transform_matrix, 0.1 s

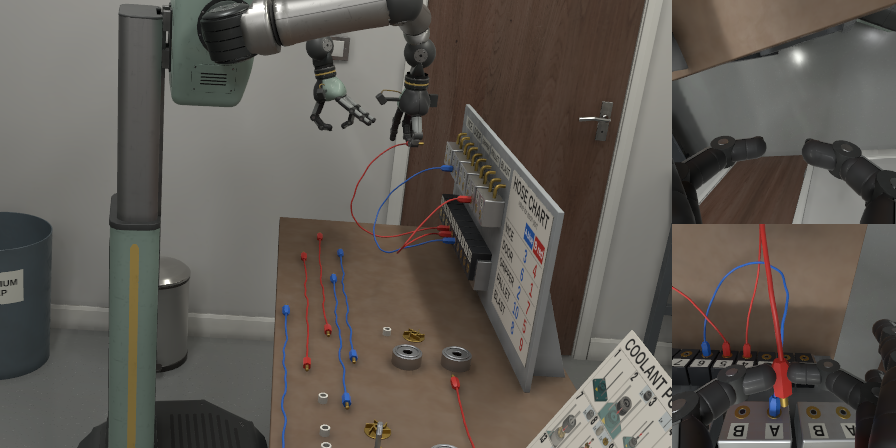R 551 -37 278, 3 5 -100, 1 100 5, 7, tips 0 -15 128, 23 77 145, 0 10 130, -23 78 145. L 431 256 236, 27 -15 -95, -82 48 -31, 26, tips 0 23 129, 23 -101 130, 0 -21 130, -23 -100 132. Base. Camera -112 -2050 818, 22 91 -34, 97 -20 9
right matrix: -1.000 0.008 0.030 0.551 0.010 0.999 0.051 -0.037 -0.029 0.051 -0.998 0.278; gripper: 0.007; thumb: 0.000 -0.015 0.128; index: 0.023 0.077 0.145; middle: 0.000 0.010 0.130; ring: -0.023 0.078 0.145
left matrix: -0.504 -0.820 0.271 0.431 -0.864 0.482 -0.147 0.256 -0.010 -0.308 -0.951 0.236; gripper: 0.026; thumb: 0.000 0.023 0.129; index: 0.023 -0.101 0.130; middle: 0.000 -0.021 0.130; ring: -0.023 -0.100 0.132
base: 0.000 0.000 0.000

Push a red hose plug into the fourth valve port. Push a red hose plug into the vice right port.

right matrix: -0.995 0.094 0.032 0.570 0.096 0.994 0.048 -0.005 -0.028 0.051 -0.998 0.262; gripper: 0.000; thumb: 0.000 0.000 0.117; index: 0.023 0.077 0.146; middle: 0.000 -0.013 0.112
left matrix: -0.504 -0.821 0.270 0.432 -0.864 0.482 -0.148 0.256 -0.009 -0.308 -0.951 0.236; index: 0.023 -0.102 0.130; middle: 0.000 -0.020 0.130; ring: -0.023 -0.103 0.128
base: 0.000 0.000 0.001
